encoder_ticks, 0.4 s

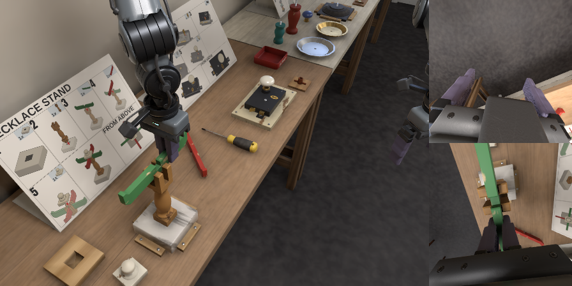R joints 20 97 -73 106 -37 -6 -33, 213 -562 996, 0 1 -100, -77 -64 -1, 13. L joints 8 -6 -39 91 0 -100 39, 390 -36 994, 0 0 -100, 0 -100 0, 94. Torso joints 654. Base. Camera 776 -645 1580, -67 23 -70, 33 95 0
2274,3152,1216,3254,1630,1981,1675,13,2137,1978,1609,3078,2051,905,2488,94,654,0,0,2048

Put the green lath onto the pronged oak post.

2262,3114,1208,3217,1649,1971,1663,6,2137,1977,1609,3078,2051,905,2488,94,654,0,0,2048
